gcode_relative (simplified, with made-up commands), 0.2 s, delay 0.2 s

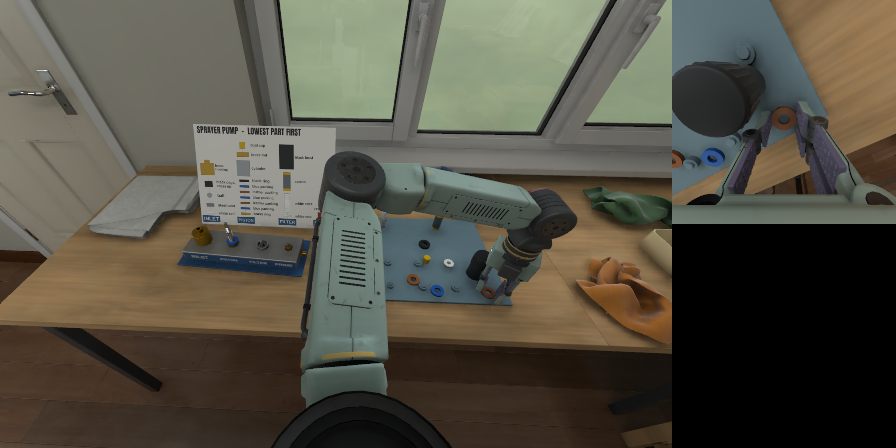R 667 -273 757, 0 0 -100, -37 -93 0, 30. Base. Camera 236 18 1320, 70 16 -69, 22 -98 0

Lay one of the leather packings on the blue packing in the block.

G91 G1 X-0.2 Y0.0 Z43.5 A0.0 B0.0 C0.0 S19.0
